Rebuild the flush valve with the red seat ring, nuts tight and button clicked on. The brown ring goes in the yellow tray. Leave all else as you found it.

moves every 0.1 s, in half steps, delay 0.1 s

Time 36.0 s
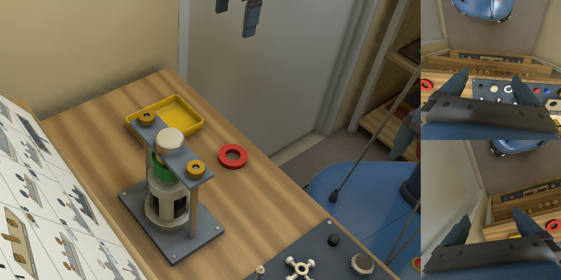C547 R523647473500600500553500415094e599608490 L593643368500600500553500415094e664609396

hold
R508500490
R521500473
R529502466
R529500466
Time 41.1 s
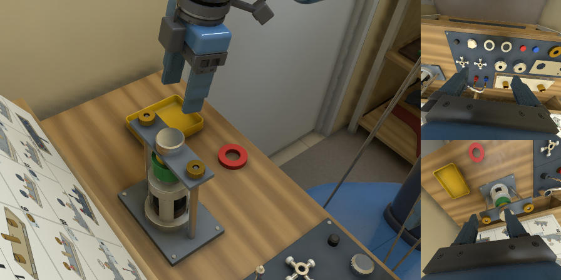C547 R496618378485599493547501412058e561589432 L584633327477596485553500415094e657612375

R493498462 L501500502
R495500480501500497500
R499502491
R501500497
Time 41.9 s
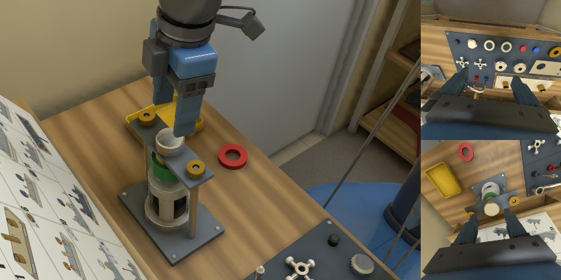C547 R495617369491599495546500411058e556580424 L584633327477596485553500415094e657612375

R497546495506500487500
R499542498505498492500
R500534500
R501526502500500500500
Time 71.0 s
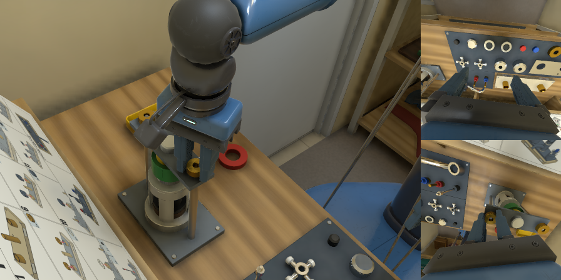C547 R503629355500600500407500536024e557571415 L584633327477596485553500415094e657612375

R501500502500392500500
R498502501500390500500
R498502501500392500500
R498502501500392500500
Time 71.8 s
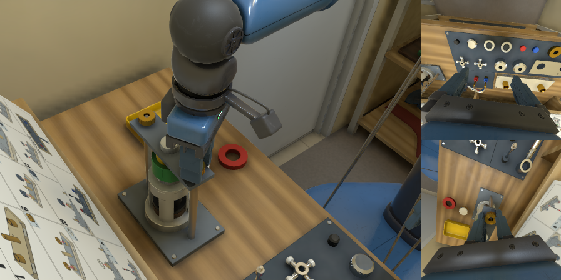C547 R503629355500600500473500404024e557572415 L584633327477596485553500415094e657612375

R498502501500392500500
R498502501500392500500
R498502501500390500500
R500502500500390500500
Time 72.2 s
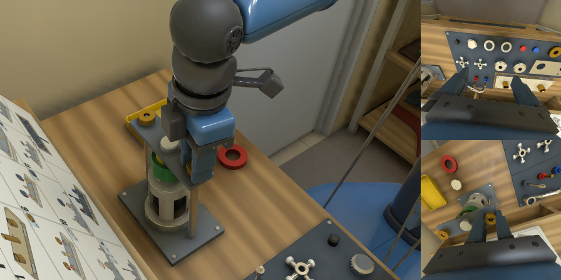C547 R503629355500600500553500415024e557572415 L584633327477596485553500415094e657612375

R500502500500392500500
R500502500500392500500
R500502500500390500500
R500502500500390500500
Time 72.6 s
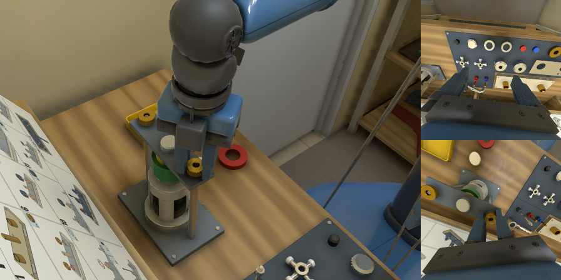C547 R503629355500600500598500482024e557572415 L584633327477596485553500415094e657612375

R500502500500392500500
R500502500500392500500
R500502500500390500500
R500502500500390500500
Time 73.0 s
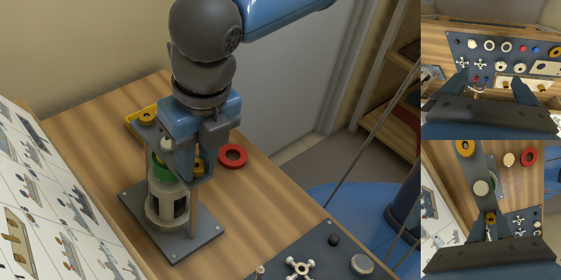C547 R503629355500600500579500561024e557572415 L584633327477596485553500415094e657612375

R500502500500392500500
R500502500500392500500
R500502500500390500500
R500502500500390500500
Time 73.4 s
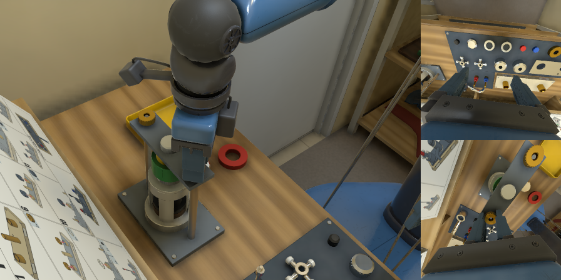C547 R503629355500600500507500600024e556571415 L584633327477596485553500415094e657612375

R501502502500400500510
R501504502500438500509
R501504502500478500500
R500502500
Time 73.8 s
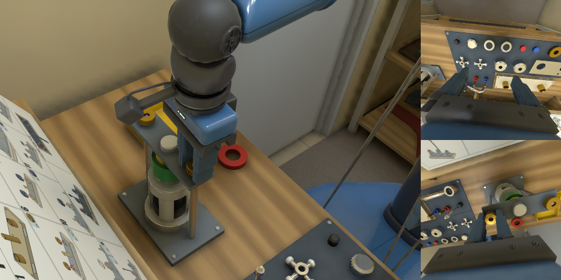C547 R503629355500600500442500582031e557571415 L584633327477596485553500415094e657612375

R500498500500508500500
R500498500500548500500
R500500500500588500500
R500502500500606500500
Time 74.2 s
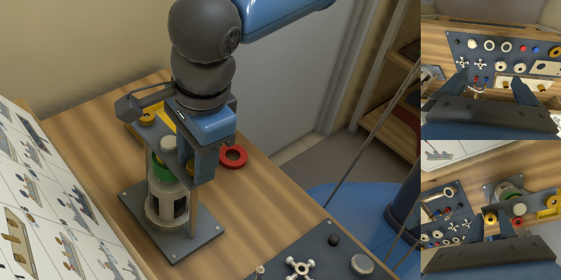C547 R503629356500600500454500589033e557571415 L584633327477596485553500415094e657612375

R500502500500608500500
R500500500500608500500
R500500500500608500500
R500500500500608500500
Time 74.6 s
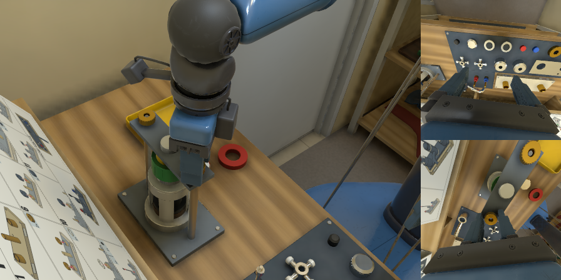C547 R503629355500600500534500594033e557572415 L584633327477596485553500415094e657612375

R500500500500610500500
R501500502500610500500
R501500502502608499500
R500500500502608499500
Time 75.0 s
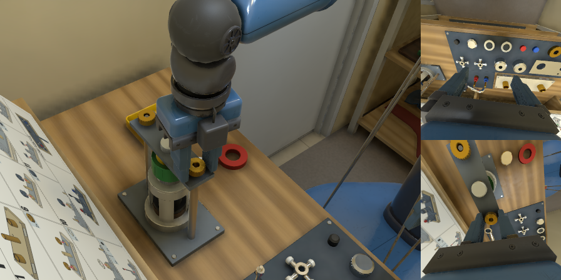C547 R503629356500600499593500537033e557572415 L584633327477596485553500415094e657612375

R500500500500608500500
R500502500500608500500
R500502500500610500500
R500500500500610500500
